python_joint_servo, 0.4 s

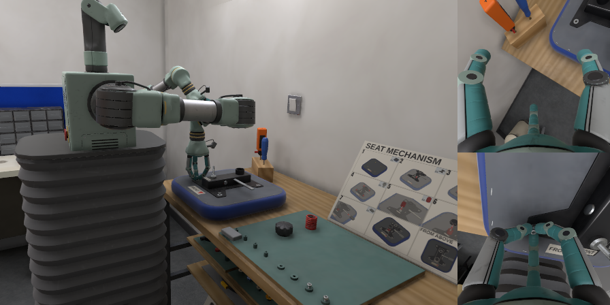R joints 87 1 -100 102 -125 97 -6, 383 83 75, 0 0 -100, -19 -98 0, 6, tips 0 -11 146, 10 5 145, -9 5 145. L joints 63 61 -39 113 -132 102 -108, 535 306 266, 50 -31 -81, -50 -86 1, 142, tips 0 82 147, 71 -41 147, -71 -41 147. Torso joints 413. Base. Camera -96 -1061 479, 46 85 -24, 88 -47 3
right.servo_j([1.513, 0.019, -1.749, 1.786, -2.186, 1.686, -0.109])
right.gripper.move(0.006)
right.move_thumb(0.000, -0.011, 0.146)
right.move_index(0.010, 0.005, 0.145)
right.move_middle(-0.009, 0.005, 0.145)
left.servo_j([1.104, 1.068, -0.675, 1.976, -2.304, 1.786, -1.886])
left.gripper.move(0.142)
left.move_thumb(0.000, 0.082, 0.147)
left.move_index(0.071, -0.041, 0.147)
left.move_middle(-0.071, -0.041, 0.147)
torso.move(0.413)
base.move(0.000, 0.000, 0.000)

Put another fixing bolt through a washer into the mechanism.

right.servo_j([1.512, 0.024, -1.751, 1.790, -2.188, 1.684, -0.108])
right.gripper.move(0.000)
right.move_thumb(0.000, -0.004, 0.142)
right.move_index(0.001, 0.000, 0.140)
right.move_middle(-0.001, 0.000, 0.141)
